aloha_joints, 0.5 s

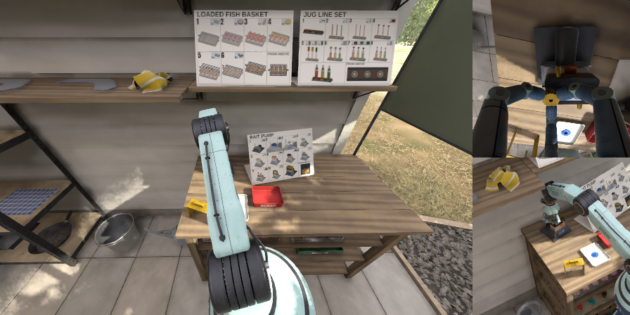R joints 80 54 58 10 67 114, 102 -648 123, 0 0 -100, -95 31 0, 20, tips 0 -19 132, 15 8 132, -15 9 132. Torso joints 256. Base. Head -90 38. Camera -26 123 718, 0 -79 -61, -100 0 0
[1.389, 0.943, 1.015, 0.168, 1.165, 1.998, 0.14, 0.000, -0.019, 0.132, 0.015, 0.008, 0.132, -0.015, 0.009, 0.132, 0.256, 0.000, 0.000, 0.000, -1.567, 0.655]

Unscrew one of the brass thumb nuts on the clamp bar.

[1.388, 0.944, 1.011, 0.163, 1.168, 1.005, 0.03, 0.000, -0.013, 0.129, 0.007, 0.005, 0.127, -0.007, 0.004, 0.126, 0.256, 0.000, 0.000, 0.000, -1.566, 0.655]
